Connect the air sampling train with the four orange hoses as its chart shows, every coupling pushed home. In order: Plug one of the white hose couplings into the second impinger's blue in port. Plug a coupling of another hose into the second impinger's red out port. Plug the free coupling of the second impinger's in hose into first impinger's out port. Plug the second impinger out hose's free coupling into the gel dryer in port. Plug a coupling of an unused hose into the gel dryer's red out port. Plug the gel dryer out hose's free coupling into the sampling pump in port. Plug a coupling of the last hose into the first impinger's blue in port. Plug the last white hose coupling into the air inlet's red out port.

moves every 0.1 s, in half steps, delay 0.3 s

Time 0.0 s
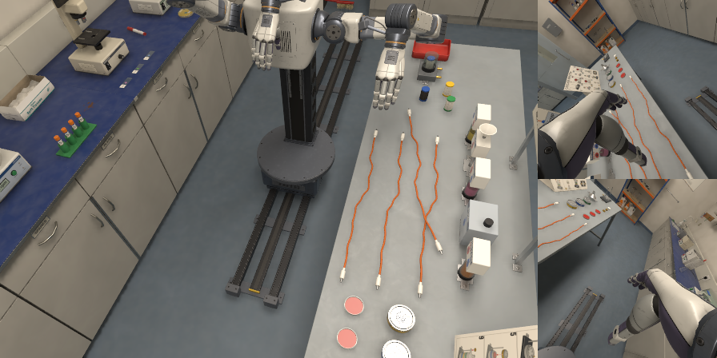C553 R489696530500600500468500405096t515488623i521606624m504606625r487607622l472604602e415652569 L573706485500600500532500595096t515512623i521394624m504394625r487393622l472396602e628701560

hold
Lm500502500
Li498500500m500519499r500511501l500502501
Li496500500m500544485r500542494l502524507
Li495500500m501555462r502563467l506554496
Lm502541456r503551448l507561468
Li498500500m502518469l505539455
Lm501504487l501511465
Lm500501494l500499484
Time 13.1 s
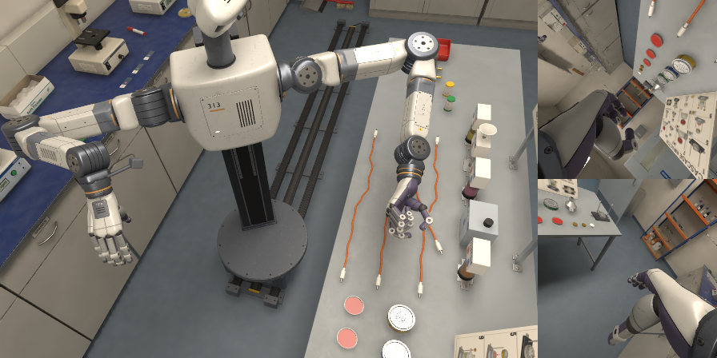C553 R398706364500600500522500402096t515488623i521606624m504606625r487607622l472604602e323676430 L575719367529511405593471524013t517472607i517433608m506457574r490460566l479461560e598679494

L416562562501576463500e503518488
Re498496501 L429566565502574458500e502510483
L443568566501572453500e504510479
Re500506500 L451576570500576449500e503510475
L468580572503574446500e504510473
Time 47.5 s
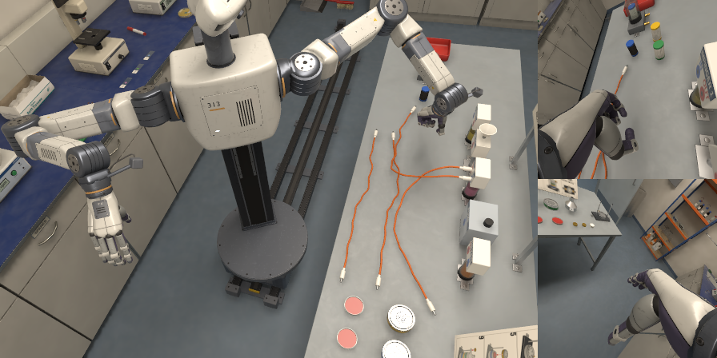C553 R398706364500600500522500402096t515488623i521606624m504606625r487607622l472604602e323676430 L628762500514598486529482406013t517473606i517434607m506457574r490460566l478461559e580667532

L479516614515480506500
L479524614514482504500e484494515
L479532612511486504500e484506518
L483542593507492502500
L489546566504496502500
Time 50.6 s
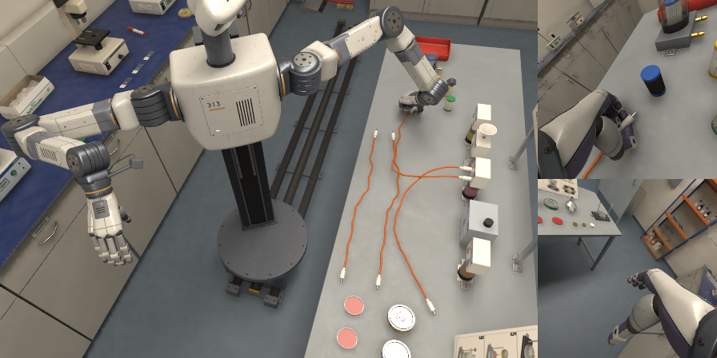C553 R398706364500600500522500402096t515488623i521606624m504606625r487607622l472604602e323675430 L625786547509599505549500413003t518467605i518441606m506457573r490460565l479461558e580677534

Lm500500497r500500497l500499498
Lm500500497r500500497l500500498
hold
Lt505487494i496512493m500500497r499499497l500499498
hold
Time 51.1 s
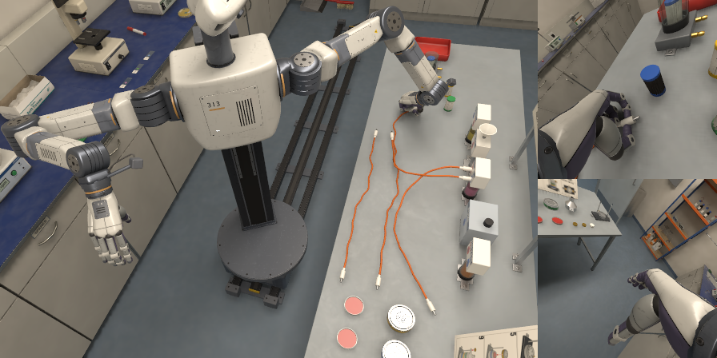C553 R398706364500600500522500402096t515488623i521606624m504606625r487607622l472604602e323675430 L625786547509599505550500413000t516465605i525444607m506457568r491460561l479460555e580677533

hold
Lt505487493m500499499r500499499l500499499
hold
L502496499
L502482499499502498500m500499499r500498499
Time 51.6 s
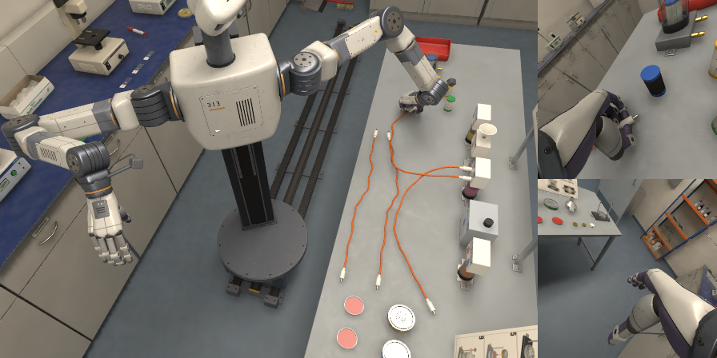C553 R398706364500600500522500402096t515488623i521606624m504606625r487607622l472604602e323675430 L624786547509599505550500413001t517465606i520442607m506456564r490459557l479459552e580677534

L500466497496508498500
L498450494493518498500e469462532
L500442487489526496500
L502442483487532493500
L504448476485536494500
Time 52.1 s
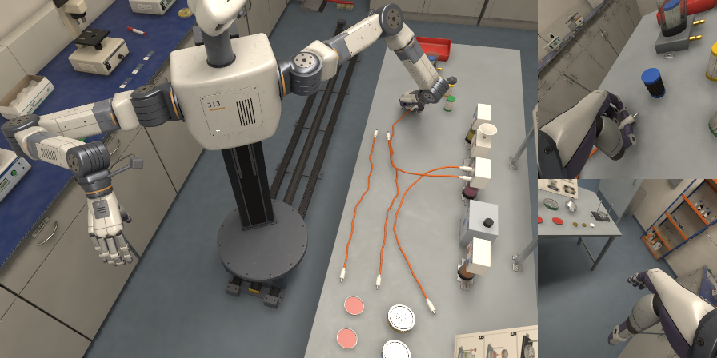C553 R399706364500600500522500402096t515488623i521606624m504606625r487607622l472604602e323675430 L625783547510599504548499412002t518465606i520442607m506455563r490457556l478458551e579675535

L504454473485536494500
L505460468485536497500e460472527
L505464465485536497500
L506470462483538498500
L504474461483538498500
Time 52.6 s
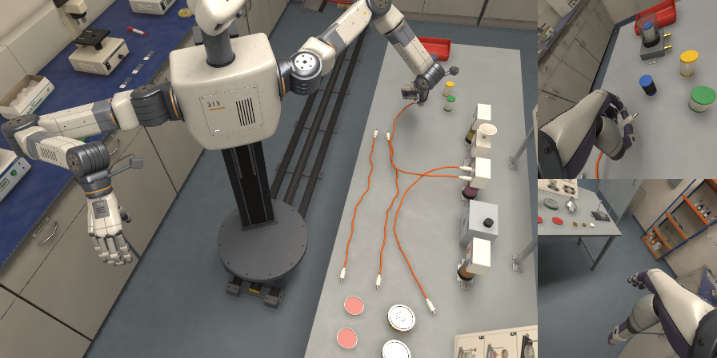C553 R398706364500600500522500402096t515488623i521606624m504606625r487607622l472604602e323675430 L625770541513599491523488403002t519465606i520443607m506455562r490457556l478458551e569663543

L505480458483536501500
L507482454483536501500
L505486452483536501500e483502511
L503488449484536503500e488508510
L502486445484536503500e489508509
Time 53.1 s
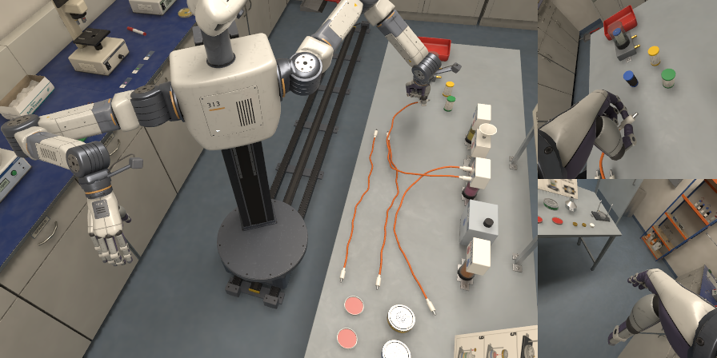C553 R398706364500600500522500402096t515488623i521606624m504606625r487607622l472604602e323676430 L627762530508596472490473404002t519465606i520443607m506455562r490457556l478458551e561658548

L501482438484536505500e495504504
L502484439487530503500e502502499
L509492444491518502500e517508492
L513500456e523508487
L514504476498502501500e520508489
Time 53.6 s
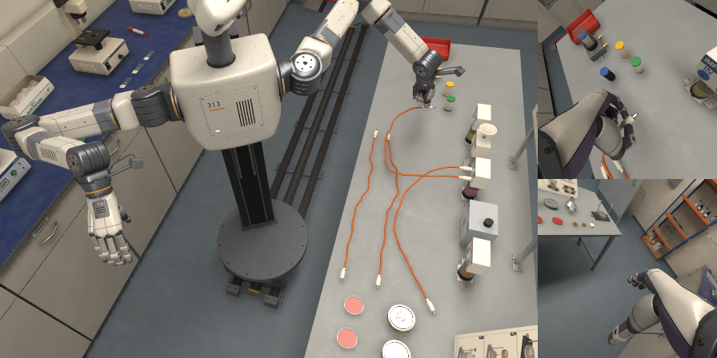C553 R398706364500600500522500402096t515488623i521606624m504606625r487607622l472604602e323676430 L627758516495591459463460416002t519465606i520443607m506455562r490457556l478458551e559659549

L508504491
hold
hold
hold
hold
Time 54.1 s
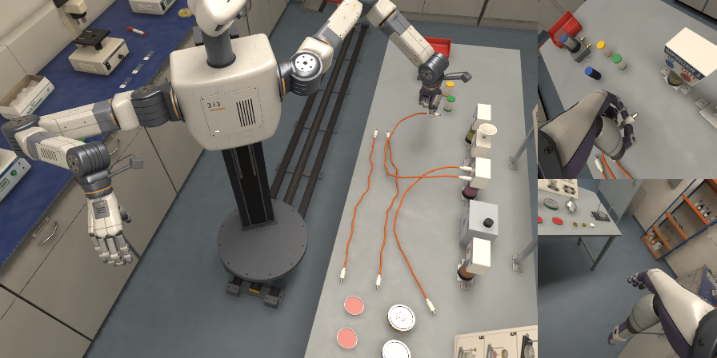C553 R399706364500600500522500402096t515488623i521606624m504606625r487607622l472604602e323676430 L629758509492590457459458419002t519465606i520443607m506455562r490457556l478458551e562661547

L531506488
L564510477501502502500
L587514468e563532454
L589514470e561534451
L572510475e549530458
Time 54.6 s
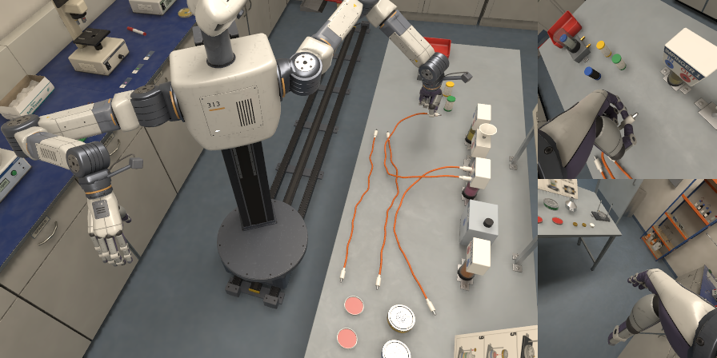C553 R398706364500600500522500402096t515488623i521606624m504606625r487607622l472604602e323676430 L630758509492590457459458419002t519465606i520443607m506455562r490457556l478458551e564661547

L550506483e533520468
L525502493e516512485
hold
hold
L500500500
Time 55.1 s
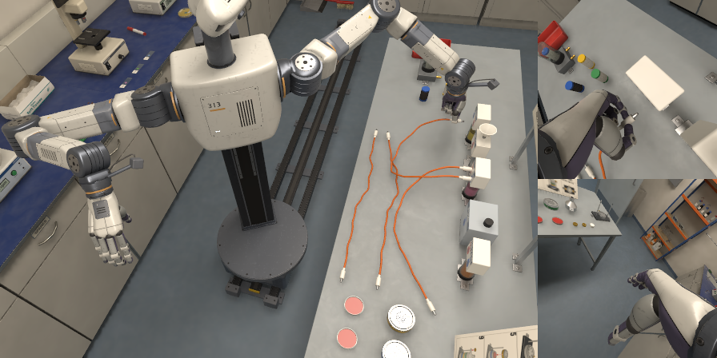C553 R398706364500600500522500402096t515488623i521606624m504606625r487607622l472604602e323676430 L649761502491590458459458419002t519465606i520443607m506455562r490457556l478458551e577669536

hold
L507500497
L522500492500498497500
L531500488
L531500488
L524498491
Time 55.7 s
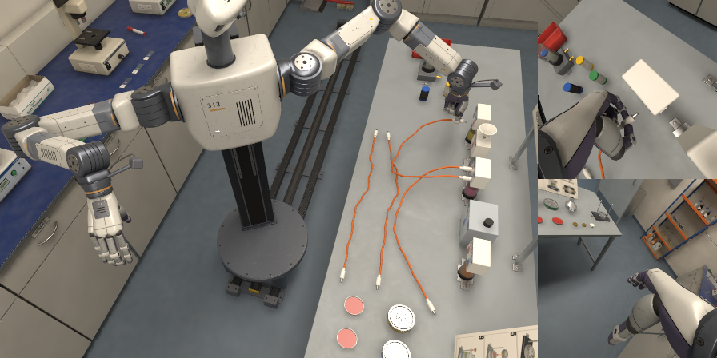C553 R398706364500600500522500402096t515488623i521606624m504606625r487607622l472604602e323676430 L650761502491590458459458419002t519465606i520443607m506455562r490457556l478458551e578669535

L518498493
L513498494
hold
hold
hold
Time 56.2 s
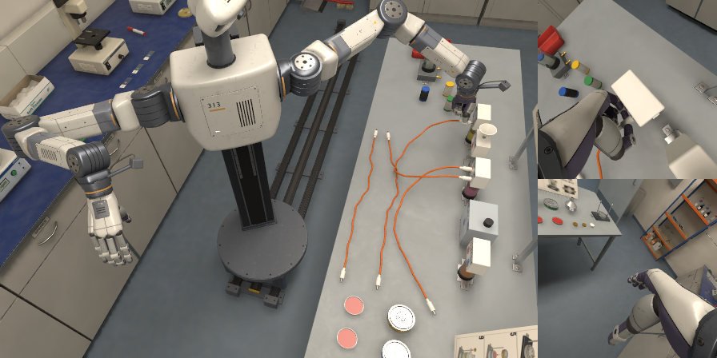C553 R398706364500600500522500402096t515488623i521606624m504606625r487607622l472604602e323676430 L656761500492590458459459419002t518465606i520442607m506455562r490457556l478458551e581671531

Lt505486493
L509498492498498501500t506480488i503519488m500500501
L514498492500492503500t507474482i505524482
L520498489502486506500t506474482
L521500488503482507500t505472481i506525482
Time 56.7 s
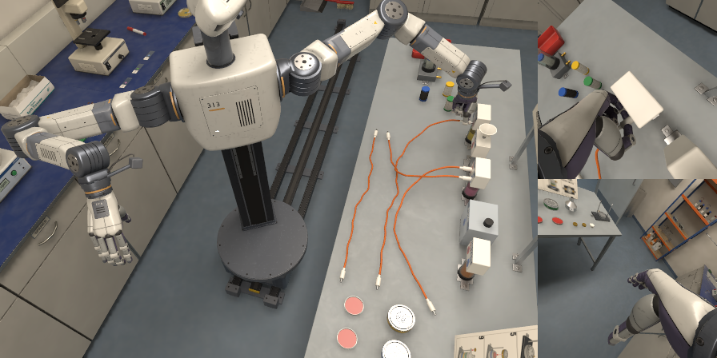C553 R398706364500600500522500402096t515488623i521606624m504606625r487607622l472604602e323676430 L656761500493590458459459419002t518465605i520442607m506455562r490457556l478458551e582671531

L522500485502482509500m500500499
L523500484501482507500t503474482i506526480
L525500483501486507500
hold
hold
